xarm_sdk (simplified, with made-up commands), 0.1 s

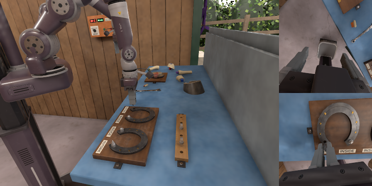R 355 -306 72, -1 1 -100, -61 -80 0, 12. L 508 114 238, 0 0 -100, 0 -100 0, 94. Base. Camera 73 -873 390, 45 80 -40, 85 -52 -8
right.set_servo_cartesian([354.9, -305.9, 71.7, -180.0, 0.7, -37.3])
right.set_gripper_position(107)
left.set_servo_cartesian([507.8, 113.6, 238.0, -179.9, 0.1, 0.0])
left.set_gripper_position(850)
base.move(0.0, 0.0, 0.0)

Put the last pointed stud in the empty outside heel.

right.set_servo_cartesian([355.2, -305.3, 68.8, -180.0, 0.7, -37.5])
right.set_gripper_position(0)
left.set_servo_cartesian([507.6, 113.8, 238.1, -180.0, 0.1, 0.0])
base.move(-0.1, 0.1, 0.0)
